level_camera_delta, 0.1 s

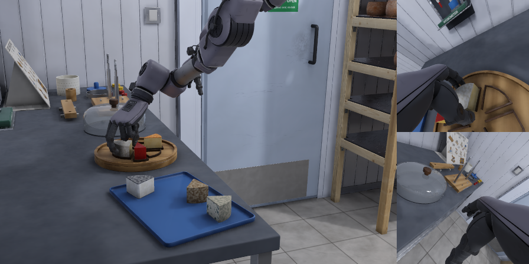R -25 317 1584, 0 100 0, -56 0 83, 96, tips 15 -12 123, 26 105 124, 5 106 125, -16 106 122, -40 102 103. L -214 417 1253, 0 100 3, 68 -2 73, 58, tips 15 -10 125, 24 -82 126, 5 -82 125, -12 -42 58, -27 -39 53. Base. Camera 466, 0 29 96, 100 0 0

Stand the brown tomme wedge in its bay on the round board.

L499491499500500500501t500499500i500500500m500500500r500501506l500501505 B500500500
